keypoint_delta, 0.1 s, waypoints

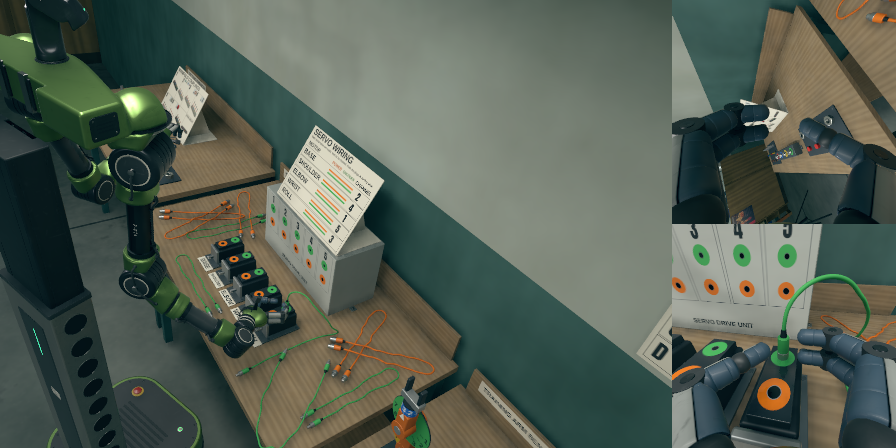R -42 1241 1215, 73 9 68, 68 -11 -72, 26, tips 0 -22 128, 12 21 130, -12 21 130. L -539 1024 1871, 29 49 82, -20 87 -45, 30, tips 0 24 130, 12 -22 130, -12 -22 130. Base. Camera 1359, 7 59 81, 99 -11 0

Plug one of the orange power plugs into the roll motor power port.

R496436489497501504503500497t500498501i500502500m500502500 L500499500499502500499502500t500500499i500500500m500500500 B500500500
